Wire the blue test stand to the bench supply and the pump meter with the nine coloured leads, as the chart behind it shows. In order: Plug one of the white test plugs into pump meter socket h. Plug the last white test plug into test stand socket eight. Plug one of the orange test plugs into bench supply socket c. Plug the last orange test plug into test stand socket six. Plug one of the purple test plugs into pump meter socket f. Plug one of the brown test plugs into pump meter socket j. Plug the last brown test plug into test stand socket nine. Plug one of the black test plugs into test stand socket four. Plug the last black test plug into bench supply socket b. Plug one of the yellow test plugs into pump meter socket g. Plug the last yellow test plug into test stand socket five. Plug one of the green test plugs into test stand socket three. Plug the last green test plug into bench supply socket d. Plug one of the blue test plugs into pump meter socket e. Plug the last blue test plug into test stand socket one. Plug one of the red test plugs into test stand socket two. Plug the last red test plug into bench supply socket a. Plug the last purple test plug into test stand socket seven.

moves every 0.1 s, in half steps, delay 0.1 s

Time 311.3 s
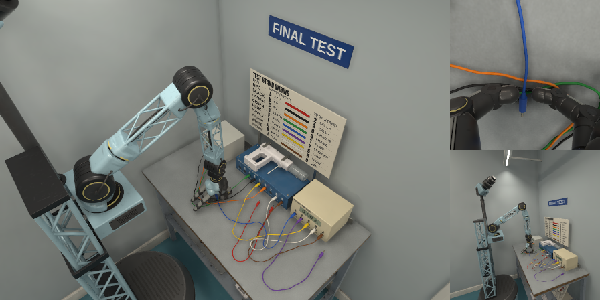C544 R479828498498600503405499470015t500480658i530625657m500519660r470625657e468645481

Rt500503500m500495500
Rt500503500
Rt500504500m500495500
Rt500504500m500495500
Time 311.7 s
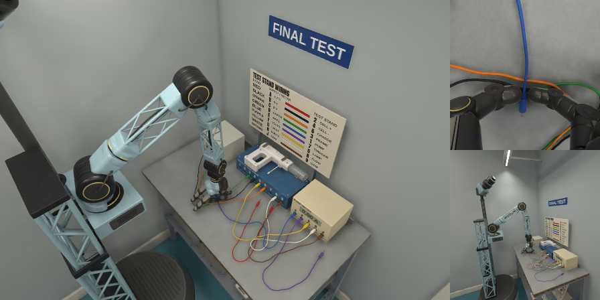C544 R479828499498600503405499470007t500484658i530625657m500514660r470625657e468645481

Rt500504500
Rt500504500m500495500
Rt500504500m500495500
Rt500501499m500498499
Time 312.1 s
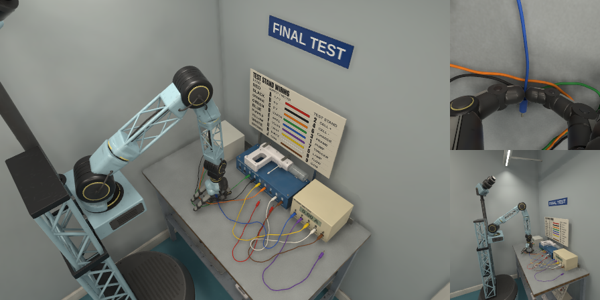C544 R479828499498600503405499470000t500488658i530625657m500510660r470625657e468645481

Rt500504497i500496504m500493496r500495504
Rt500507495i500493506m500488493r500493506
Rt500508495i500493506m500487493r500493506
Ri500492506r500492506
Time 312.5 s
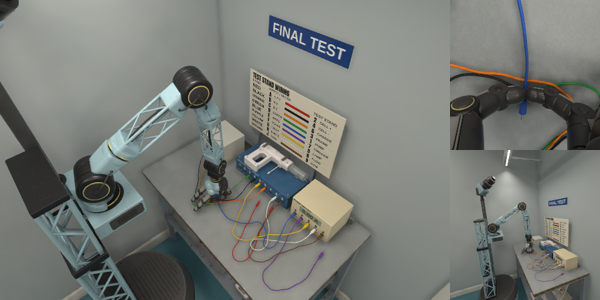C544 R479828499498600503405499470000t500488658i530622660m500509660r470621660e468645481

Ri500492506r500492506
Ri500492506r500492506
R500494502i500492505r500492505
R500482504i500492505r500492505
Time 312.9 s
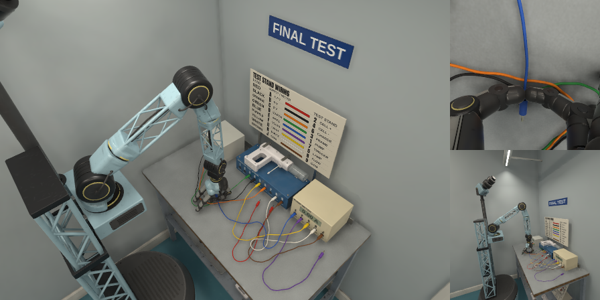C544 R479828499498600503405499470000t500488658i530613666m500509660r470612667e468645481

R498468506i500492505r500492505
R496454508t500508495i500492505r500492505
R496454510e474460487
R498464508
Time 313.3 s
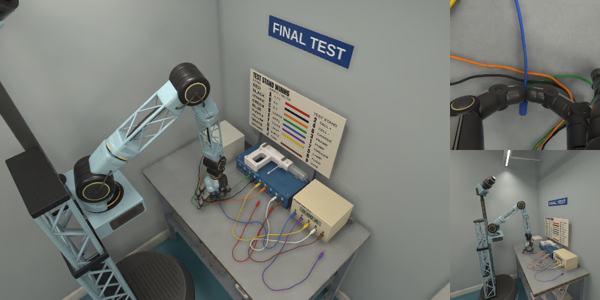C544 R478822500498600503405499470000t500488658i530604672m500509660r470602673e465640479

R498480504
hold
R500498500
hold
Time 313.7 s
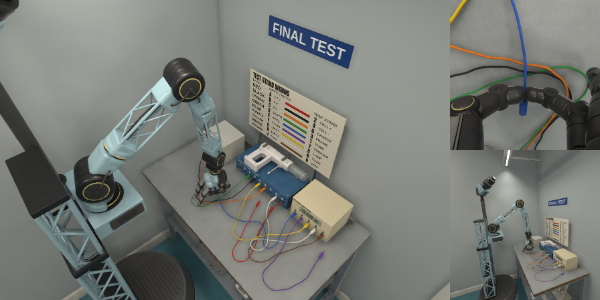C544 R478817501498600503405499470000t500488658i530600675m500509660r470599675e462635478

hold
R500486500
R502470502500502500500
R504452512500514500500
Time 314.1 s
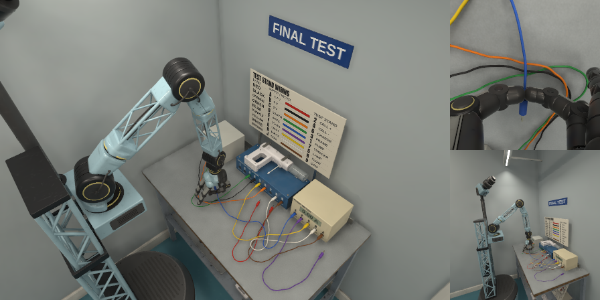C544 R478815501498600503405499470000t500488658i530600675m500508660r470599675e461635477

R509444528500528502500
R520452549500546504500
R526470561498562504500
R528488571498572504500e484506549
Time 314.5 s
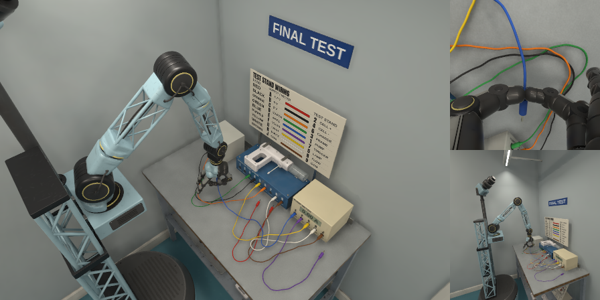C544 R481805508498600503400498494000t500488658i530600675m500508660r470599675e456628475

R528496573500574504500e486514556
R530502571500574504500
R530508569502572504500
R526524567502566504500
